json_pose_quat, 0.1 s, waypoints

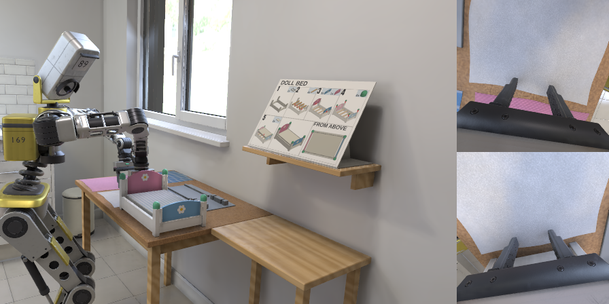R 396 51 29, 3 -10 -99, 96 28 0, 61. L 343 240 29, 5 -18 -98, -96 -28 0, 60. Base. Camera 199 -1616 547, 34 93 -18, 94 -33 6
{"right": {"position": [0.396, 0.051, 0.029], "rotation": [0.042, 0.601, 0.798, -0.033], "gripper": 0.061}, "left": {"position": [0.343, 0.240, 0.029], "rotation": [0.057, 0.795, -0.599, 0.075], "gripper": 0.060}, "base": [0.000, 0.000, 0.000]}

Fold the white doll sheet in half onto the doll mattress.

{"right": {"position": [0.395, 0.051, 0.017], "rotation": [0.042, 0.603, 0.796, -0.031]}, "left": {"position": [0.343, 0.240, 0.017]}}
